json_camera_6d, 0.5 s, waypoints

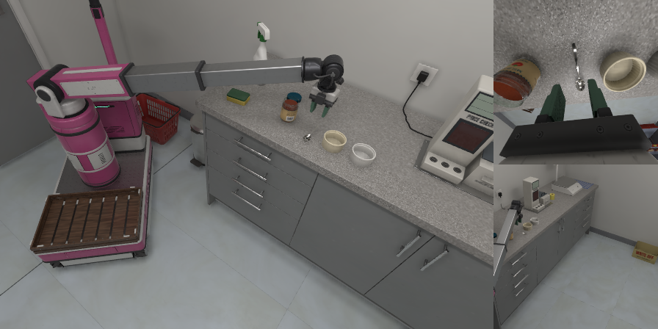R 288 -216 1128, -7 66 75, 83 45 -33, 40. Camera 796, 7 -66 -75
{"arm": {"position": [0.288, -0.216, 1.128], "rotation": [0.554, -0.598, 0.580, 0.830, 0.453, -0.326], "gripper": 0.040}}

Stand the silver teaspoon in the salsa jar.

{"arm": {"position": [0.322, -0.205, 1.195], "rotation": [0.571, -0.588, 0.573, 0.818, 0.468, -0.335], "gripper": 0.040}}
